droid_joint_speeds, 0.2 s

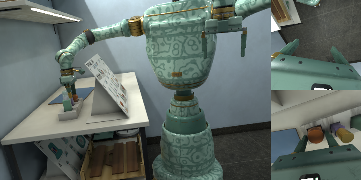R joints 78 79 -89 90 -119 86 -128, 428 -514 65, -1 0 -100, 91 42 -1, 60. L joints 114 51 -97 107 137 -112 92, 468 245 256, 0 0 -100, 0 100 0, 110. Torso joints 315. Base. Camera 1255 268 369, -87 -42 -28, -40 91 -11

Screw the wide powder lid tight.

[0.01, 0.00, 0.00, -0.01, 0.00, 0.00, -0.40, 0.46, 0.00, 0.00, 0.00, 0.00, 0.00, 0.00, 0.00, 0.00, 0.000, 0.000, 0.000, 0.00]
